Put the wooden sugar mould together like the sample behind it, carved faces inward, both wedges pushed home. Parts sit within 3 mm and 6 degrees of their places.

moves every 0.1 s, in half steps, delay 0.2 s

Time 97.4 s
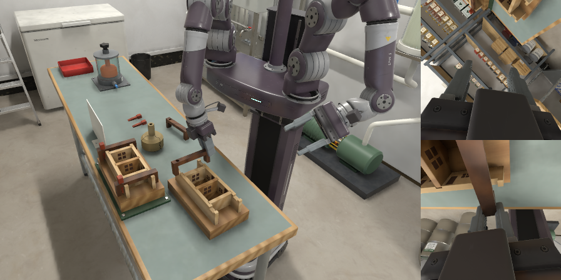C536 R504667463530595500444517581019e496553496 L556619415414547484546560435062e595530454

R500510502
R500510502
R499510502
R498510500
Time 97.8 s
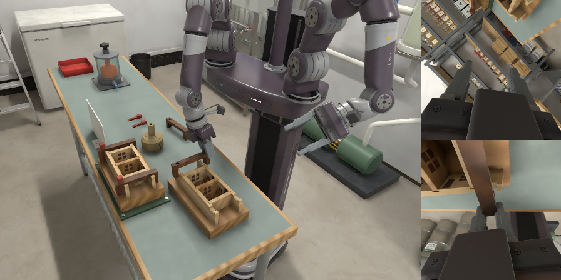C536 R504669463530595500444517581019e495554494 L556619415414547484546560435062e595530454

R498510500
R499508502
R497510503
R499510502
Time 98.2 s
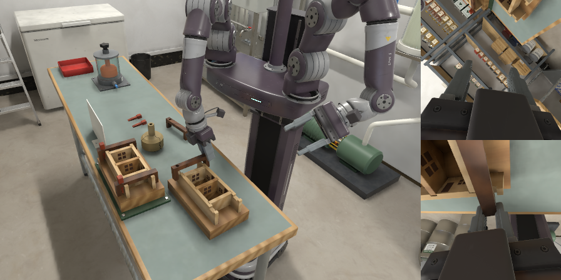C536 R504672463530595500444517581019e495556493 L556619415414547484546560435062e595530454

R499508502
R497504505500500502500
R496502507503500503500
R495504505513500509500
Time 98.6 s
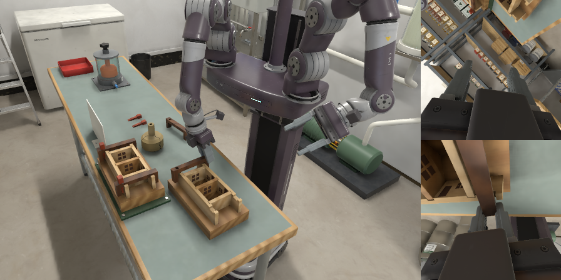C536 R503674463530596500444517581019e494558493 L556619415414547484546560435062e595530454

R497506503520500514500
R498508500517500512500
R499506502513500509500
R499502502
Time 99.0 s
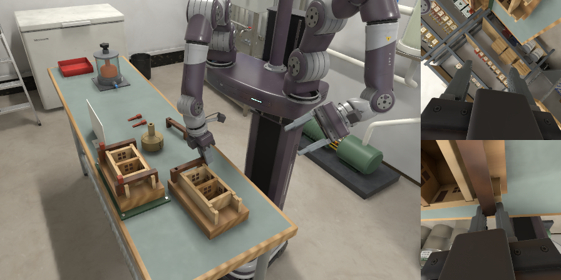C536 R503675463523597510443505582019e497560489 L557619415414547484546560435062e595530454

hold
hold
R499498502500500500515 L492504510504498499482
L480512521512498497500
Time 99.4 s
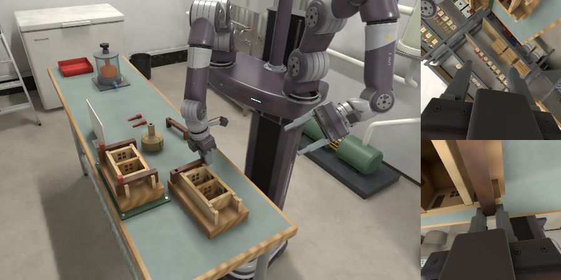C536 R502676463520597514443500582019e498561489 L556619415414547484546560435062e595530454

L461524536521496495500
R500496502 L446532550529494491500
R499486502 L434542561532490488500
R495470503500502500500 L430546568536488487500
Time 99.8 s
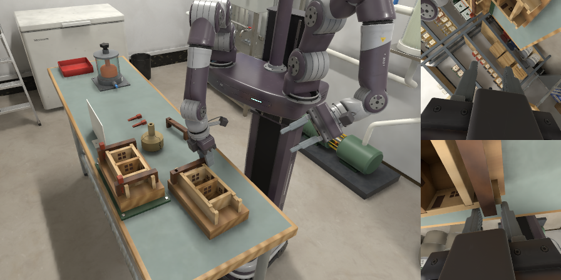C536 R502676463520597514443500582034e498561489 L551623420415551487548566443044e591530454

R481450507500506500500 L429546571538488487500
R462434513500512500500 L429546571538488487500
R436440524499520502500 L429548573537486485500
R414454535500528502500 L431548574535484483500
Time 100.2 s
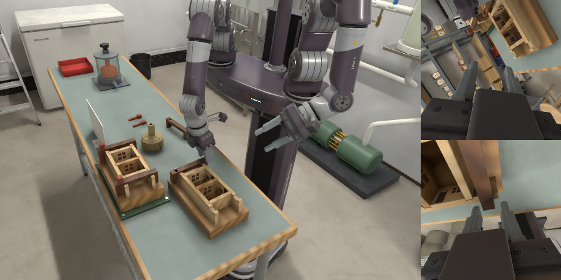C536 R498666464521597513447500585034e496553493 L534634435421562497560574469044e580531453

R403462542500532500500 L434548578535484481500
R403464542500532500500 L436548577533484482500
R403464542500532502500 L441546578533482482500
R403462542502534501500 L444546583532482480500
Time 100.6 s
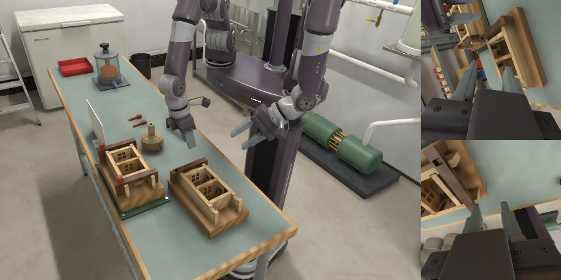C536 R482659470522597508463501593034e485546503 L521643448429570504570571492044e564535454

R411464540502532500500 L446546585532482480500
R418470536502528500500 L447546587530480480500
R439478527500520500500 L449546588530480480500
R461486518500512500500 L454544589528480481500
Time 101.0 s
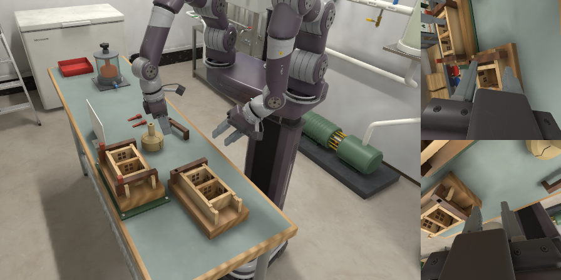C536 R462651478524597503486501599034e475543512 L509653465438578513578560518044e545540461

R483492508 L458544590528480479500
R497496503502502501500 L460544592528480479500
L463544593526480479500
L463542595523480478500
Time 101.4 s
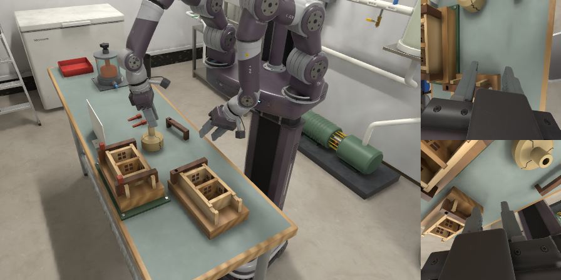C536 R455649481524597501494500600034e473543514 L498665486449583522582539542044e529547474

L463542595523480476500
L465542593523478476500
L467540586522480478500
L471534577518482479500
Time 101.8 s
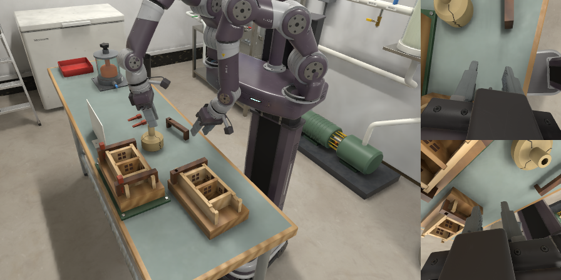C536 R455649481524597502494500600034e473543514 L491673503459587528580519557044e518555489

L477524559513486485500
L485514539508492492500
L494506518505496497500
hold
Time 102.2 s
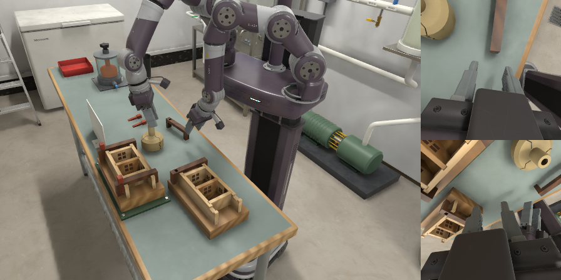C536 R455649481524597502494500600034e473543514 L484680518467588534573501568044e513560498

hold
hold
hold
hold
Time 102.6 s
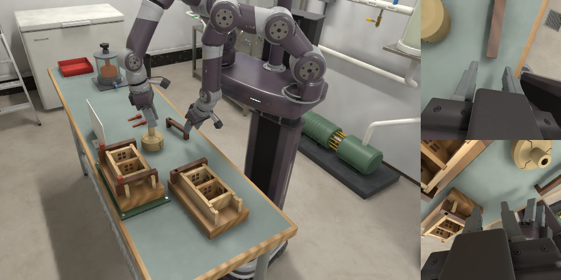C536 R455649481524597502494500600034e473543514 L484680519468588535573500568044e513561498

R504498501 L502498500
R506498499 L503498497
hold
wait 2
L499510506
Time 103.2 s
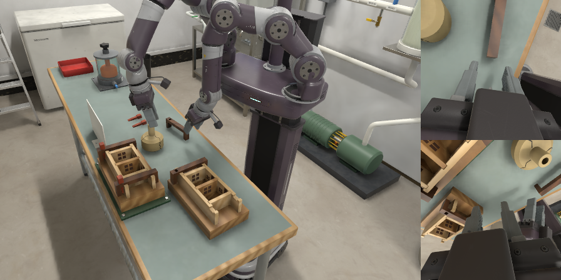C536 R455649481524597502494500600034e473543514 L484680518468588535573500568044e513561497

L495522512
L487538515500498500500
L486544518
L488540517
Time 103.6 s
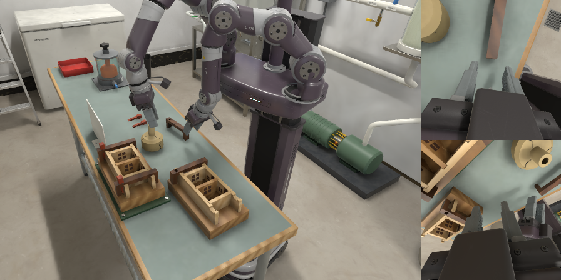C536 R455649481524597502494500600034e473543514 L483685520468588535573500569044e511565499

L493528512
L498514507
L502502501500500502460
L502498500500500502460
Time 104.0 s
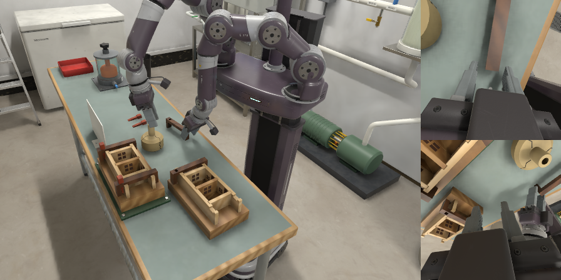C536 R455649481524597502494500600034e473543514 L480691523468588534572500569044e509572502

L502498500500500500460
L502500500500500500490
L504498501500500500490
L502486501500500500490
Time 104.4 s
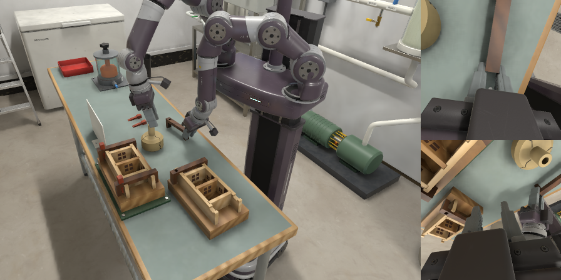C536 R455649481524597502494500600034e473543514 L480691523467588535572500569019e509572502

L502468500
L506442492500498500500
L510420483500492498500
L520410462499484496500
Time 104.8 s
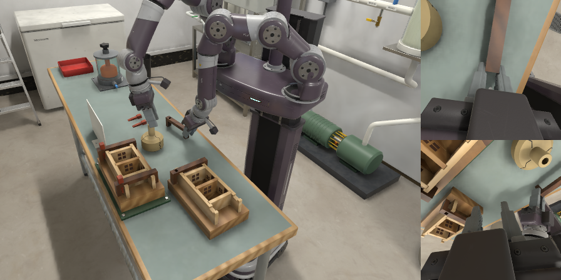C536 R455649481524597502494500600034e473543514 L480687523467588535572500569019e511566501

L530414443501478496500
L539432425501470494500
L546448411501464494500
L550462401501460494500
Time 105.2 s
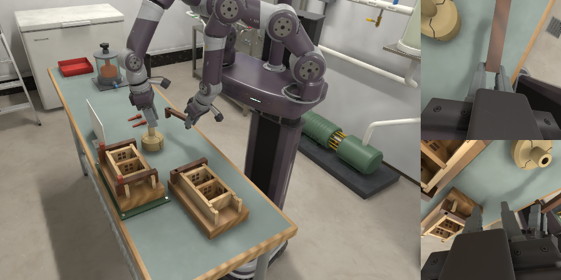C536 R455649481524597502494500600034e473543514 L485669514465589531563498578019e520549494

L552472399501458494500
L552480399501458496500
L551484397501458496500
L553486395501456498500e533484432
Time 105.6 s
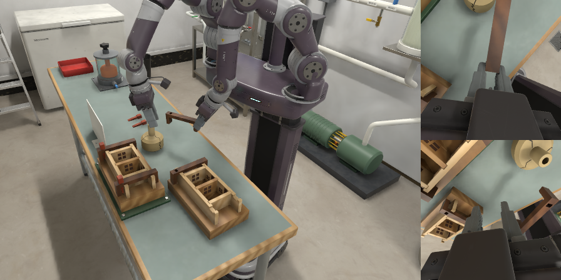C536 R455649481524597502494500600034e473543514 L495662494461590521538495592019e528541481

Re497500497 L553490397501456498500e532488428
L553492397502456500500
L551492397502456500500
L553492395502456501500
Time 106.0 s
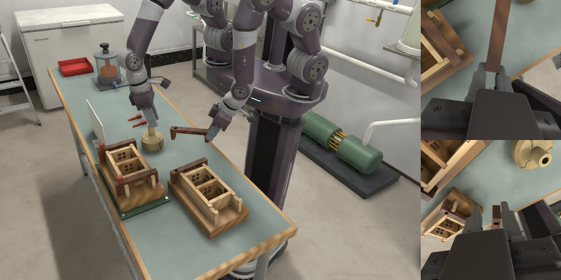C536 R455649481524597502494500600034e473542513 L505660472458590511509492599019e536539466

L553490395502456501500e564496441
L553490397503456503500
L551490397503456503500
L553490395503456505500
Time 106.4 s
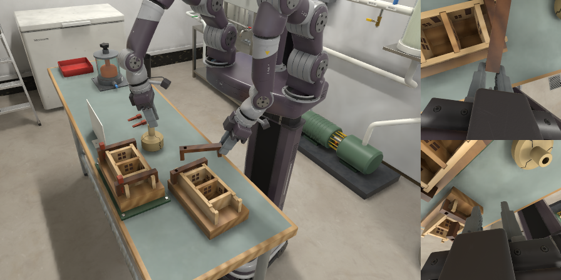C536 R455649481524597502494500600034e473543514 L518658448454589499475488596019e548538453

L551496397503458505500
L543518414503466505500
L532540437501474506500
L518544465501484504500
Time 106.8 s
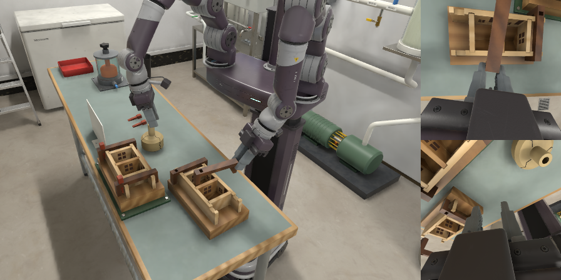C536 R455649481524597502494500600034e473543514 L528658427452587489450483585019e559539442

L507534488
L502518501
hold
hold
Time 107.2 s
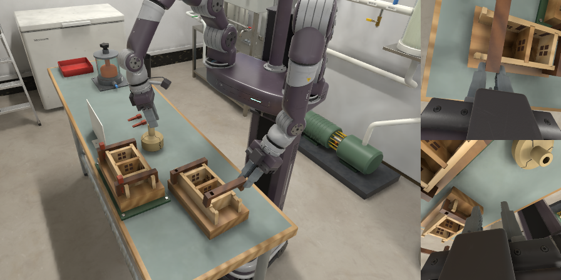C536 R455649481524597502494500600034e473543514 L530666423452586486444482581019e560547435

L500500502
hold
L500504502500498498500
L503508503
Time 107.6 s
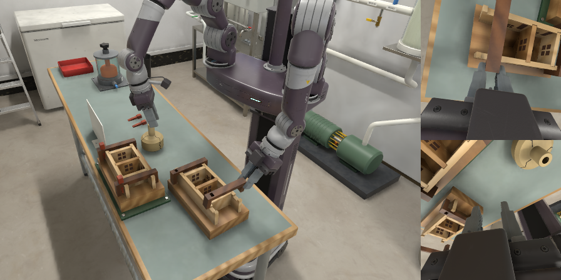C536 R455649481524597502494500600034e473543514 L530666423452587486444482581019e560547435

L503510503500498498500
L502510501
L500508502
L500508502
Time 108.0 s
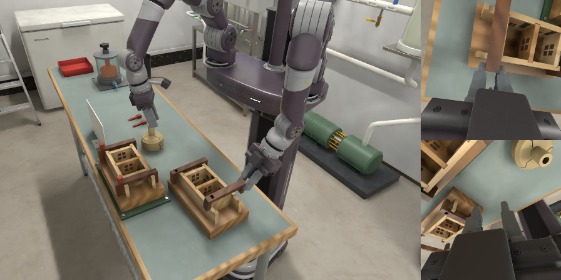C536 R455649481524597502494500600034e473543514 L530668423453587485443483580019e559549435

L500510502
L500510502
L500510502
L500510502
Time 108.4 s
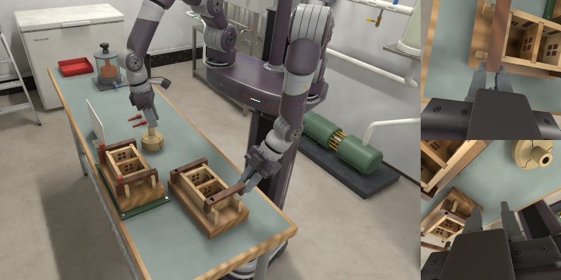C536 R455649481524597502494500600034e473543514 L530670423453587485443483580019e558551433

L500510502
L500510502
L500510502
L500508500
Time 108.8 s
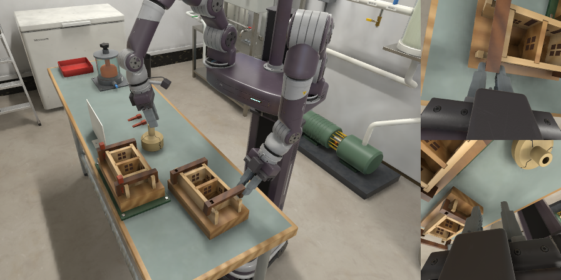C536 R455649481524597502494500600034e473543514 L530673423453587485443483580019e557554432

L498508500
L498510500
L500510500
L500508500
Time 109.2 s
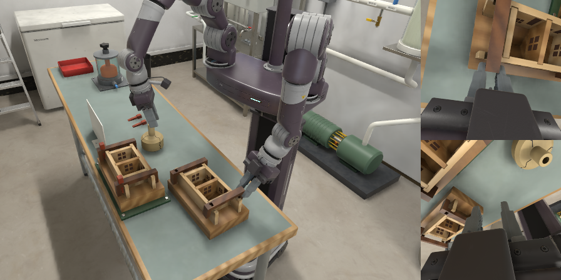C536 R455649481524597502494500600034e473543514 L530675423453587485443483580019e557556431

L501506498498500500500
L503504497498500499500
L503502497492500494500
L501504498483500490500
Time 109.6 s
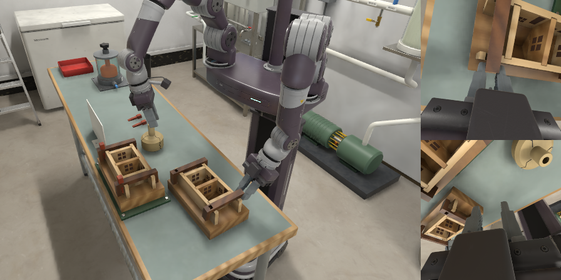C536 R455649481524597502494500600034e473543514 L530677422453587485443484581019e557558430

L500506498480500486500
L500506500485500487500
L500504500490500492500
hold
